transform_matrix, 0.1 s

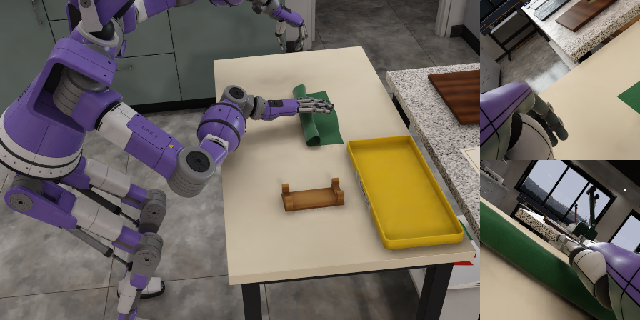R 617 -16 808, 50 2 -86, 86 1 50, 30, tips 56 104 74, 27 143 97, 5 153 101, -18 145 98. L 622 259 925, 0 0 -100, -100 0 0, 25, tips 15 -27 124, 21 -66 125, 4 -67 125, -12 -67 122. Base. Camera 450 -1270 1692, -1 79 -62, 100 -4 -7
right matrix: -0.020 0.865 0.502 0.617 1.000 0.014 0.016 -0.016 0.007 0.502 -0.865 0.808; gripper: 0.030; thumb: 0.056 0.104 0.074; index: 0.027 0.143 0.097; middle: 0.005 0.153 0.101; ring: -0.018 0.145 0.098
left matrix: -0.002 -1.000 0.001 0.622 -1.000 0.002 0.000 0.259 0.000 -0.001 -1.000 0.925; gripper: 0.025; thumb: 0.015 -0.027 0.124; index: 0.021 -0.066 0.125; middle: 0.004 -0.067 0.125; ring: -0.012 -0.067 0.122
base: 0.000 0.000 0.000

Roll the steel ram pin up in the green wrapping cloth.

right matrix: -0.020 0.868 0.497 0.616 1.000 0.015 0.013 -0.016 0.003 0.497 -0.868 0.807; thumb: 0.057 0.103 0.074; index: 0.027 0.143 0.096; middle: 0.005 0.153 0.102
left matrix: -0.002 -1.000 0.000 0.622 -1.000 0.002 0.000 0.259 0.000 0.000 -1.000 0.924; gripper: 0.026; index: 0.021 -0.067 0.125
